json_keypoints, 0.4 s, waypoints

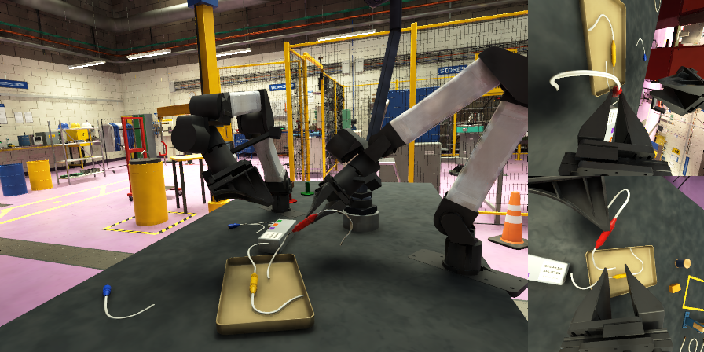R 357 55 1006, -19 55 -81, 44 79 43, 29. L 286 109 964, 77 -25 -58, 40 -52 76, 13. Camera 717 576 1159, -55 -82 -16, -82 57 -6
{"right": {"points": [380.4, -11.0, 1103.4, 346.8, 35.6, 995.3, 368.0, 74.1, 1016.3]}, "left": {"points": [193.0, 138.9, 1034.0, 292.4, 100.2, 976.6, 279.4, 117.2, 952.0]}}

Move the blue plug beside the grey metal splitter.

{"right": {"points": [412.4, -35.0, 1079.1, 404.1, 16.0, 968.1, 404.5, 55.4, 996.9]}, "left": {"points": [249.2, 138.9, 1047.6, 323.6, 109.5, 957.0, 307.5, 127.1, 942.4]}}
